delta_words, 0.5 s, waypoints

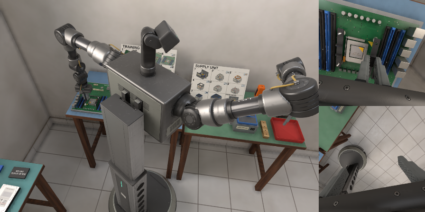R 577 808 724, 0 100 0, 74 0 -67, 110. L -489 1220 1220, 0 100 0, -99 0 13, 11. Base. Camera 2129, 3 73 69, 100 -4 0

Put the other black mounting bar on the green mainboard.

R right 0 L down 13 close 4 B500500500
